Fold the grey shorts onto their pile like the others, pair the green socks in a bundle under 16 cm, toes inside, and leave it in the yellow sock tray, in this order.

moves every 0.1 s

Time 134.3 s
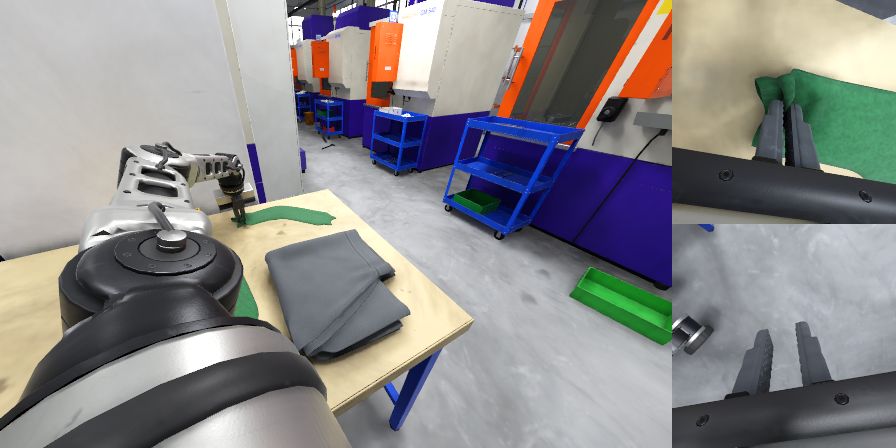C534 R631567251513598511598486510023e613520174 L422608415489598518584499555005e433534336 E554534

L500504500500500500503
hold
L501503500500501500495
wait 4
L500504500
hold
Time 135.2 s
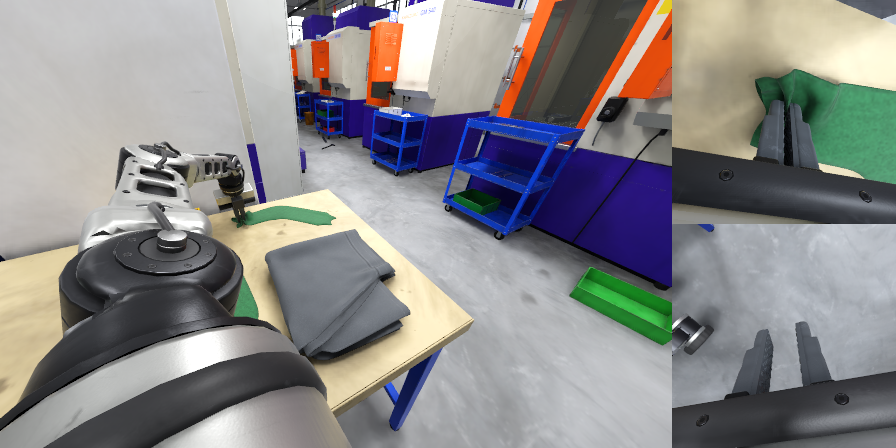C534 R631567251513598511598486510023e613520174 L422608415490598519584499554003e432534335 E554534

hold
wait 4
L501498500500500500500
L502494500501500499500
L502487500502500499500
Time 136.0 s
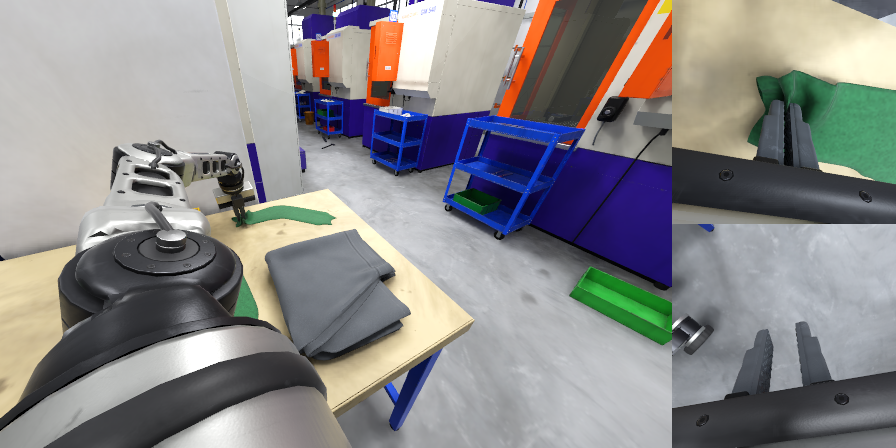C534 R631566251513598511598486510023e613520174 L422606414490598519584498554003e431534334 E554534

L504481500502500498500
L505476500503499497500
L506474500503499497500
L507472500503500498500
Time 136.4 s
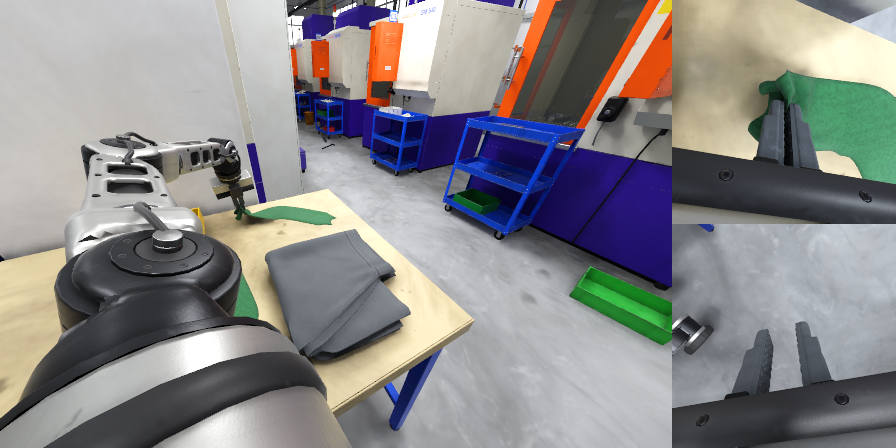C534 R631566251513598511598486510023e613520174 L425595414493597524584492554003e427531331 E554534

L508472500504500498500
L508473500504499497500
L509473501503500497500
L511474502503500498500
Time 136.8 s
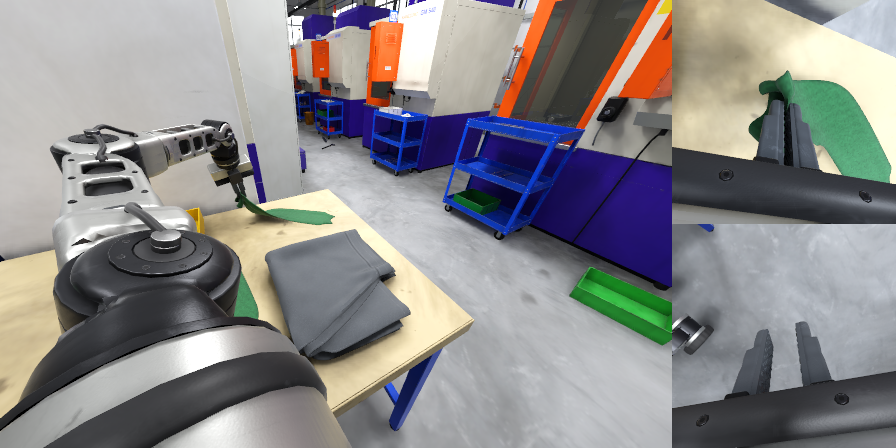C534 R631566251513598511598486510023e613520174 L428583415497596529583487554003e423528327 E554534

L511474501504500498500
L511473501504499497500
L511473501504499497500e497502498
L511474501503500498500e499502499
